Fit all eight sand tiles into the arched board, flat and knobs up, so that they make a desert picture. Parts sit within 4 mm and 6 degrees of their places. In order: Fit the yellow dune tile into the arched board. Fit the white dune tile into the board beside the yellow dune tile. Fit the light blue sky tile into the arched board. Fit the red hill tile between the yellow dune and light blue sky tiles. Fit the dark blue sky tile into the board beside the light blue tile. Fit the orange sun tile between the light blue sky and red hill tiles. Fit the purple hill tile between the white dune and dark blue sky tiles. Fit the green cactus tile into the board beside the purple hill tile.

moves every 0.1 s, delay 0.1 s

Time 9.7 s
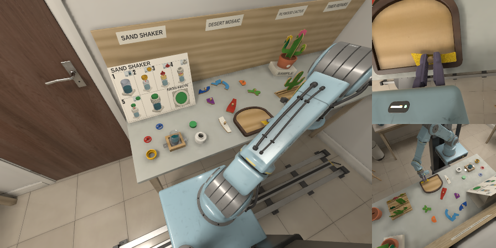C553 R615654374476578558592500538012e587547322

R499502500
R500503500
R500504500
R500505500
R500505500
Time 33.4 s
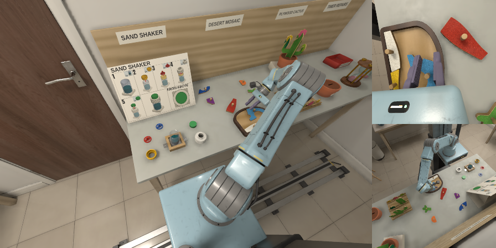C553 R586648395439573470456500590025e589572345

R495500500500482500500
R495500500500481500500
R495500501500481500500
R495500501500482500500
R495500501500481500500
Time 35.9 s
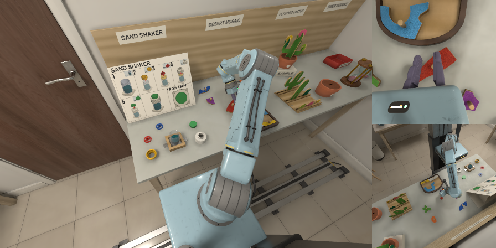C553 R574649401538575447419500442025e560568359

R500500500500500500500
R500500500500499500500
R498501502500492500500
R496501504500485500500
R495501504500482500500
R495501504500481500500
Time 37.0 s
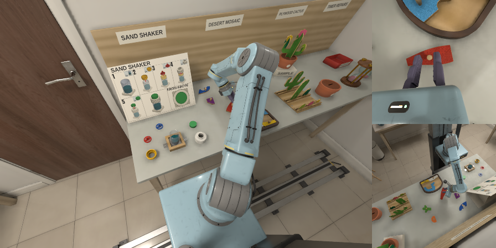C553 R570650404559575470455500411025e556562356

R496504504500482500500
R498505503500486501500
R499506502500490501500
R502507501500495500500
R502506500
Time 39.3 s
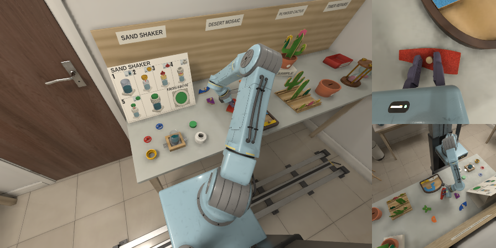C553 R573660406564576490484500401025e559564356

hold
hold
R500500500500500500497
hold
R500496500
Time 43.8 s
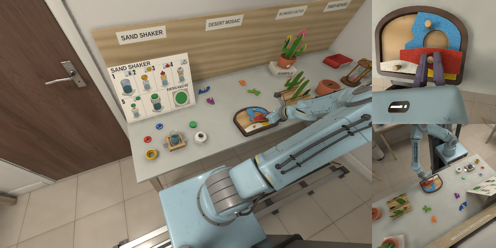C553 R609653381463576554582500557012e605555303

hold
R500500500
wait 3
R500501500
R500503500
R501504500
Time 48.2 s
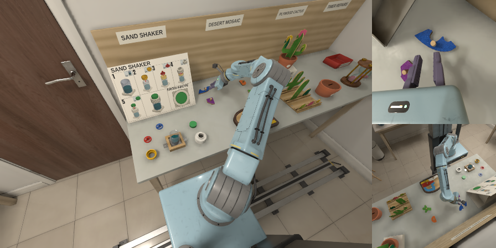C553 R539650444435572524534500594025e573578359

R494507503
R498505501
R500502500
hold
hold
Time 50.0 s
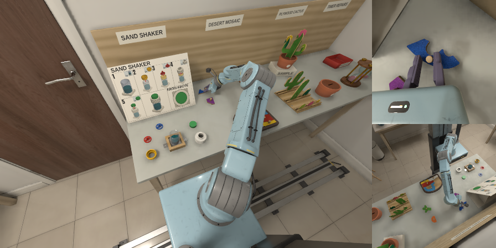C553 R533660448434572523533500594025e568585364

R500500500
hold
R500500500500500500485
hold
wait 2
R500500500500500500497
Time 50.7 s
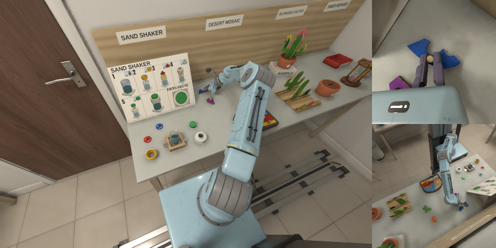C553 R533660448434572523533500594012e568585364

hold
hold
hold
R500492500
R500485500
R501483500500505499500
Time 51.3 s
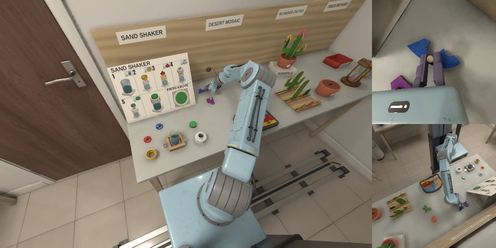C553 R533657448434572523533500594012e568584364

R502485500499511498500
R503485498499515498500
R505485496499517498500
R509488493499519497500
R510490490498519497500
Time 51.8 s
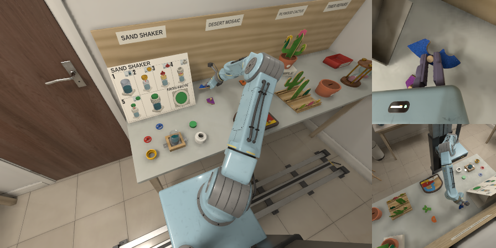C553 R534649446444574537555500583012e565572359

R511493488498519498500
R511495487499519498500
R512498487498518498500e499481486
R512498487498518499500e498483487
R513499486498518499500
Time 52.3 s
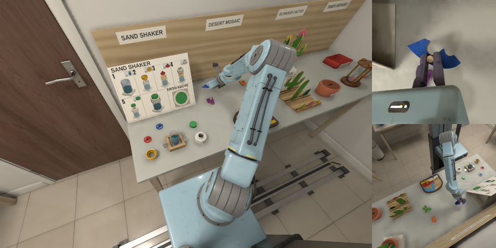C553 R541647440463578551581500558012e563558350

R511499485498518499500
R511499486499519499500
R512499486499519499500
R512499486498518499500
R512500485498519499500
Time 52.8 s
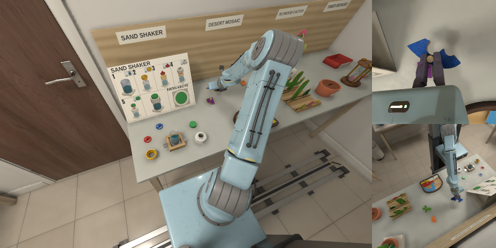C553 R547646432484579559596500527012e559550344

R512499485499519500500
R513500485499519500500
R512500485499519500500
R511500484500519500500
R513499484500519500500
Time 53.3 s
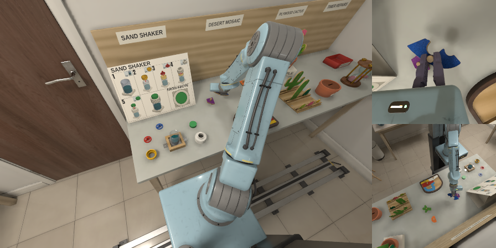C553 R554646423506581559599500490012e553544341

R512500485500518500500
R510500485500518499500
R513500484500519499500
R511500484500519500500
R512501484500519500500
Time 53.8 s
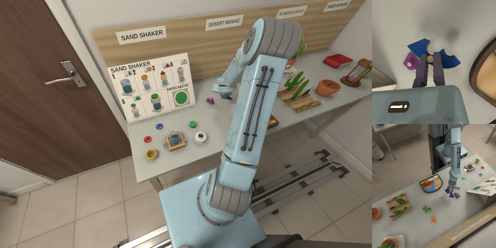C553 R561646415526580553590500456012e549541338

R512500484501519499500
R512500484501519499500
R512499483501519499500
R511500484501518498500
R511500484501518498500
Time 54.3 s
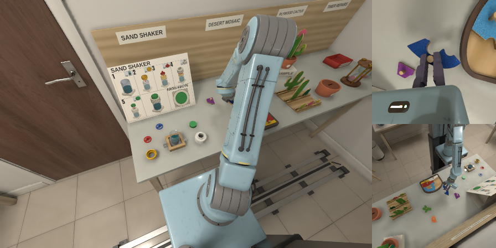C553 R567646406544579542568501427012e545539337

R511500483501519498500
R511500483501519498500
R511500483501519498500
R512500483501519498500
R511500483501518498500
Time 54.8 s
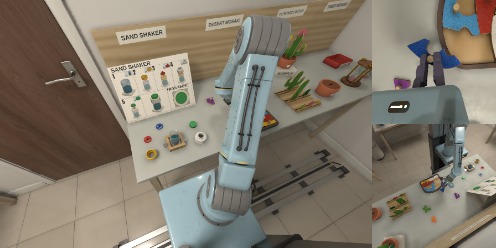C553 R573646396559577525538501407012e543540338

R510501483500519497500
R510502484500519497500
R510504485500518497500
R509507485500518497500
R505510490500516498500
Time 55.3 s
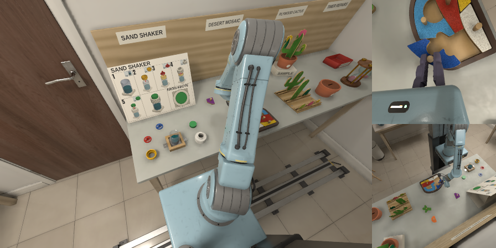C553 R579647387568573502503500400012e542542341

R502510495500512498500
R501510497500508499500
R500509499500505499500
R500508500
R500505501
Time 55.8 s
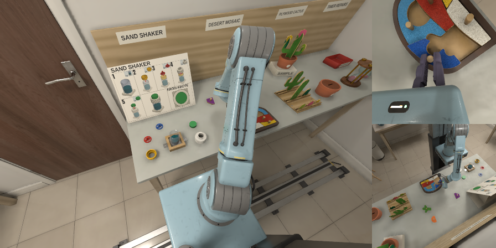C553 R580653385569572490485500401012e542547347

R500502500
hold
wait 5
R501503500
R501505499499500501500
R500505499
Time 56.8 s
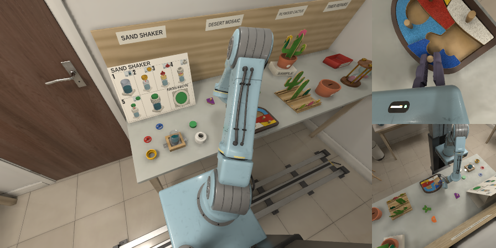C553 R580654385569572490485500401012e542548348

R500504500
R500504501
R500505501
R499503502500505500500
R499502504500509500500
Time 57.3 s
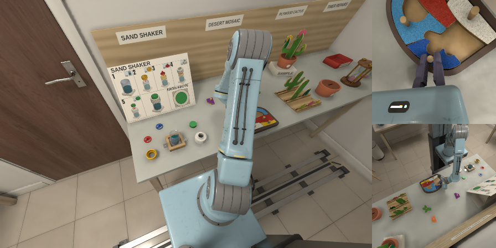C553 R580657385568572489485499401012e542550349

R500502503500507500500
hold
hold
R500501501500500500513
hold
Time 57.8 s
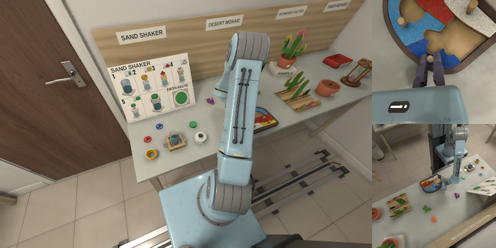C553 R580657386567572483476500403012e543552351

hold
hold
hold
hold
R499494499
R497486500500499500500
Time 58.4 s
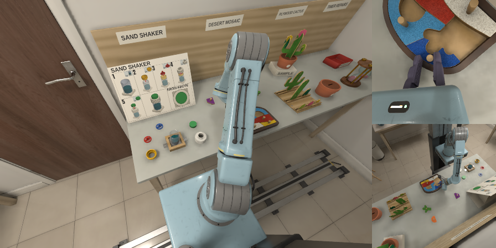C553 R580657386567572483476500403024e543552351

R499481508500495500500
R503481519500491500500
R509487534500487500500
R513494544500485500500
R515498549500484500500e512513510
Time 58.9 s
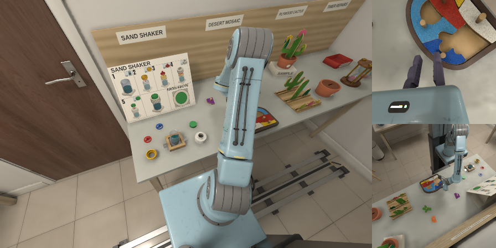C553 R581649394569572492489500401025e542549348

R515499550500483500500
R515500550501483500500
R514500550501482500500
R515500551500482500500
R515501550500483500500
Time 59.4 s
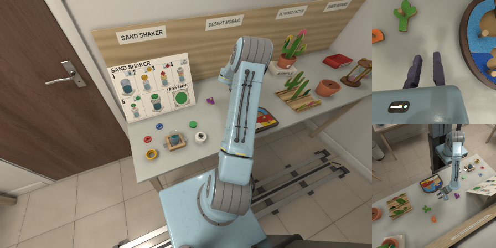C553 R589648421568572514520500402025e548557354

R514501550501483500500
R514501550501482500500
R514503550500482501500
R514504548500484501500
R512505541501486500500
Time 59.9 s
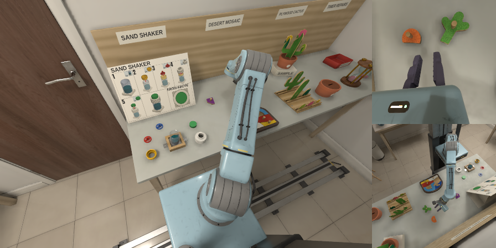C553 R597648448560572534550500414025e557571361

R509508533501488500500
R507509522501491500500
R506510512
R503507506
R502506503500499500500
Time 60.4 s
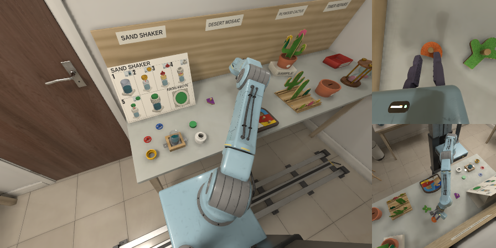C553 R603652464553572545565500424025e564586366

hold
hold
hold
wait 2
R502502501
R504505503
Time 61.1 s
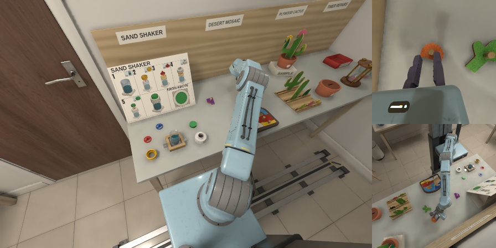C553 R603654465552572546566500425025e564588366

R505510504
R505513505
R504511504
R503507502
R502503501
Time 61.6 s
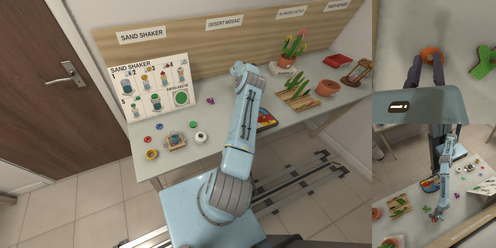C553 R605659467552572545566500425025e565594368

R501503501
hold
hold
hold
R500500500500500500485
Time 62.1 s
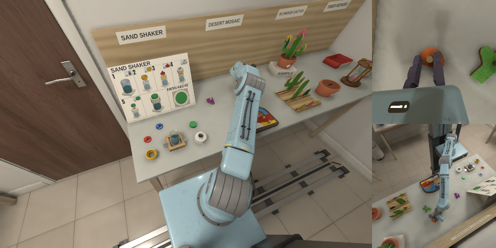C553 R606660467552572546566500425025e565596368

hold
hold
hold
R500496500500500500497
R500489500500500500497
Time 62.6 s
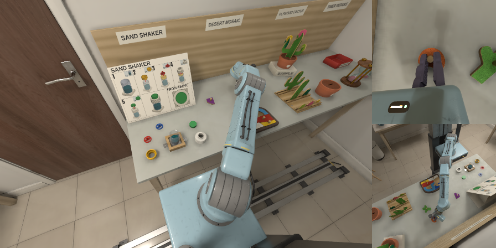C553 R606660467552572546566500425012e565596368

R500482499500498500500
R500479498500493500500
R500479494500488498500e514472485
R500482487499485496500
R501486481498483495500
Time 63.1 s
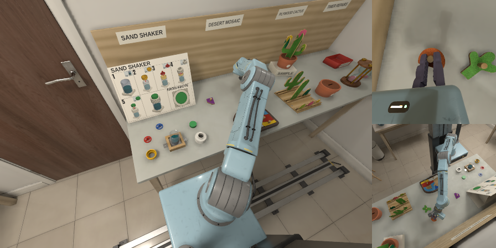C553 R606650465548571552575498434012e568587364

R501491478498483493500
R501496478497483493500
R500497478496483493500
R503498475496483494500
R501499472496483496500
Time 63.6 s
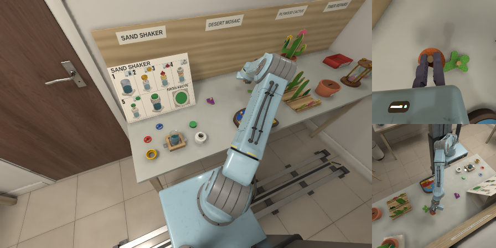C553 R606646453538569562591484462012e573570354

R501499470497483499500
R500500468497482500500
R501500467497482500500
R500501467498482500500
R500501466498482501500
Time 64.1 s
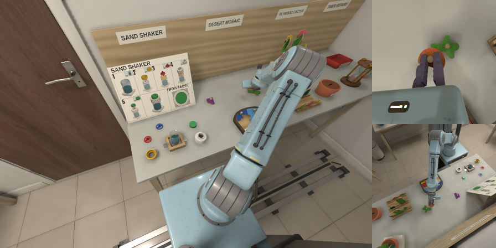C553 R606645436518571568598480495012e579559342

R500501465498482502500
R500500465498482503500e510490480
R502501464498482504500
R501501465498482504500
R500500465499482504500
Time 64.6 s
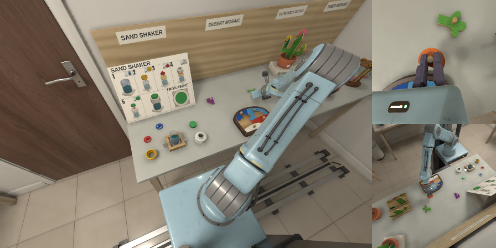C553 R606646416491574567594485529012e585552330

R500500465499482505500
R500500466499483507500
R500501468498483507500
R501503468498483507500
R501506473498484505500
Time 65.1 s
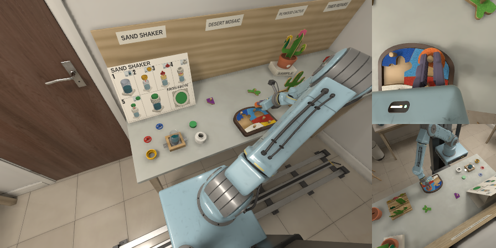C553 R606646397462573557581496559012e591551321

R501512483499486503500
R500515491500489502500
R500513497500494501500
R500510500500497500500
R500507501
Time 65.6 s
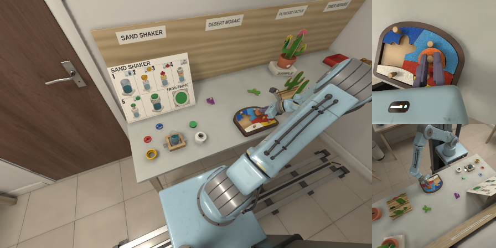C553 R606652390449572547567500574012e598557321

R501504500
hold
hold
R500500501
hold
hold
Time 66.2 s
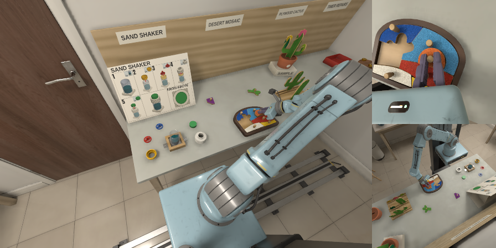C553 R606654390448572547567500574012e599558321

hold
R500502500
R501504500
R501504500
R500504500
R500505500
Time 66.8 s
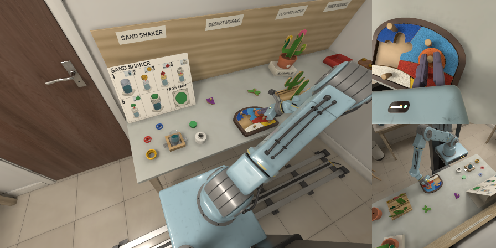C553 R606655390448572547567500574012e599559322

R500505500
R500504500
R500502500500499499500
hold
hold
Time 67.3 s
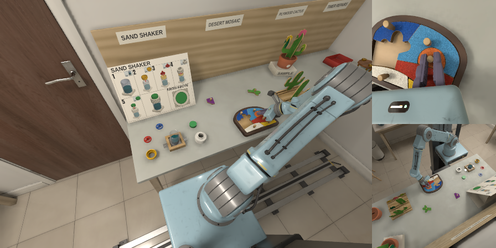C553 R606657390449572547567499575012e600560323

R500502500500500500513
hold
hold
hold
hold
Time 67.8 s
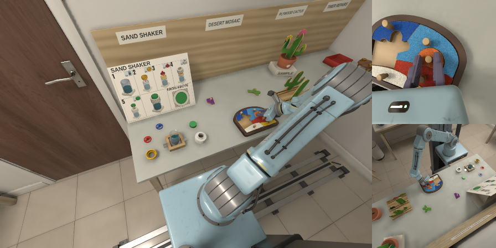C553 R606657391449572546566499575025e600561323

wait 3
R501494500
R501487501
R494481505500498500500
R484481510500495500500
R470486516500493500500e487492507
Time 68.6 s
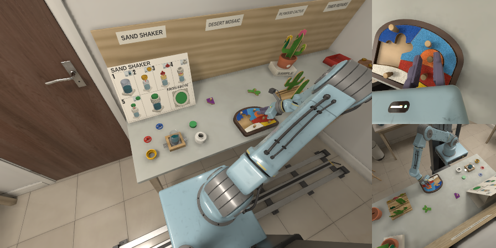C553 R605652391448572546566499575025e597558322

R458494520500493500500
R453498522500492500500
R453499522500492500500
R454500521499493500500
R453500522499492500500
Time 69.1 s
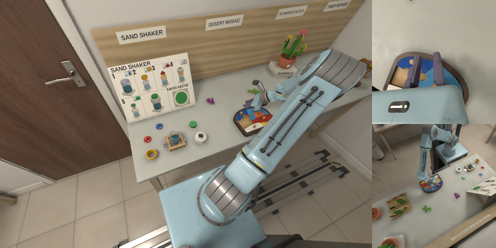C553 R584648402442572538554499584025e589555330

R452500522500492499500
R453501521500492499500
R452501522500492500500
R455503522500492500500
R461505518500493500500
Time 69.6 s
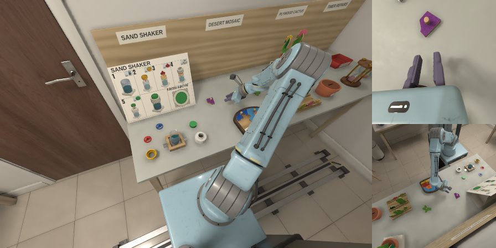C553 R558648414438573528541500591025e577556341

R469508514500495500500e490510515
R480509509500497500500
R489509504
R494507502500499500500
R497504501
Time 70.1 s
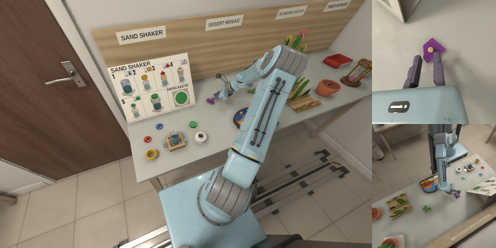C553 R543653421436573523533500594025e572561349

R499502500
hold
hold
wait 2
R498503501
R495506501
